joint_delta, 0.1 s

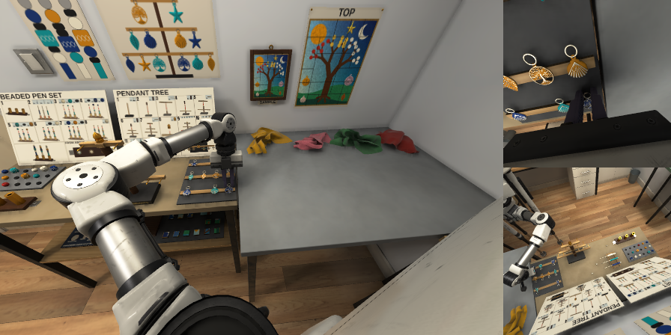R joints -29 102 91 95 65 101 -46, 680 -152 21, -29 11 -95, -35 -94 0, 14. Torso joints 463. Base. Camera 246 -37 483, 68 -33 -66, -44 -90 0

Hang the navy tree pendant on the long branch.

R497508491500493506499486 B500500500
